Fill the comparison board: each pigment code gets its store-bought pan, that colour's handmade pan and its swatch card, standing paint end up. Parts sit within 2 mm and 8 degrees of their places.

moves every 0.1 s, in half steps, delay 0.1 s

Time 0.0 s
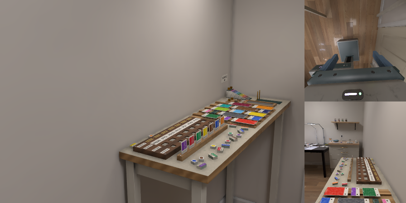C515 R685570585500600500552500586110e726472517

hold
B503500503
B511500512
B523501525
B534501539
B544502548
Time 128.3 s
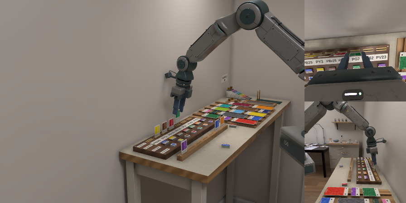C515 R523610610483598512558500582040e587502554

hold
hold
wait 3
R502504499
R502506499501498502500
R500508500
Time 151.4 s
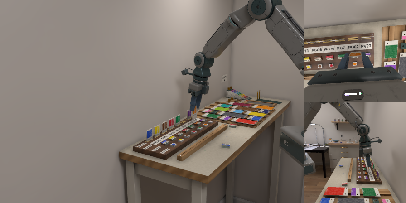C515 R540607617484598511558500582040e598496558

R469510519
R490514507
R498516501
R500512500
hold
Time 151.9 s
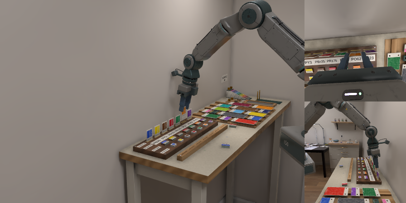C515 R531610621483598512558500582040e592502562

hold
hold
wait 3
R500504500
R500506500501500502500
R501508502
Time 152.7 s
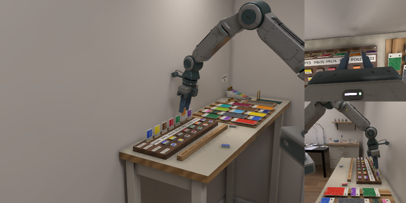C515 R531611621483598512558500582040e592503562

R503510500
R502512499
R499512498
R500514500
R500512500
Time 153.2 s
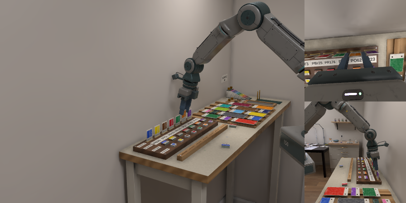C515 R531614621482598513558500582040e591503563

R500510500
R500508500
R500506500
hold
hold
R500502500499500498510
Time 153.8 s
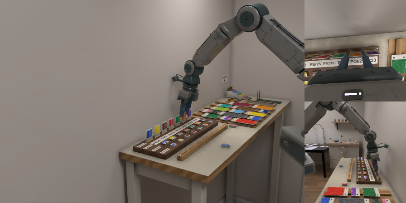C515 R531616621482598513558500582040e591505563

R500502500499500498508
R500502500500500500500
hold
R500494500
R500484500
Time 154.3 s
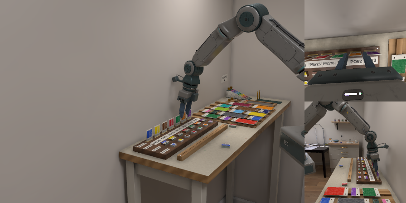C515 R531617621482598512558500582048e590505564

R504462495
R510432483501500502500
R523410455504500505500
R540402420506500508500
R554412396507500510500
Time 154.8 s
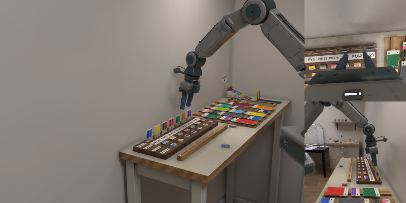C515 R534603617480597513558500582048e596496557

R558434388508500511500
R547462407507500510500
R530486440504500505500
R514500472501500502500
R506504491
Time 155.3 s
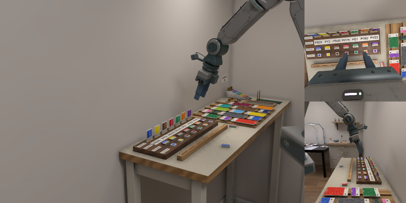C515 R546588593472594520558500582048e616479537

R502500499
hold
hold
hold
hold
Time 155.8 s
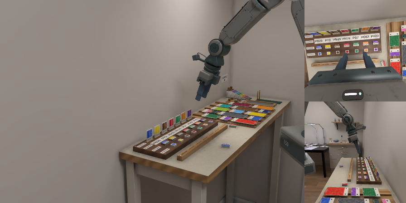C515 R547589592472594520558500582048e617479537

hold
hold
hold
hold
hold
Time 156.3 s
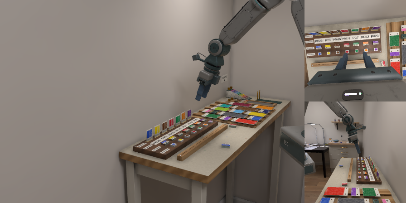C515 R547589592472594520558500582048e617479537

hold
hold
hold
hold
hold
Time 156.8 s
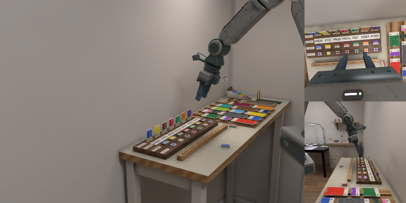C515 R547589592472594520558500582048e617479537

done
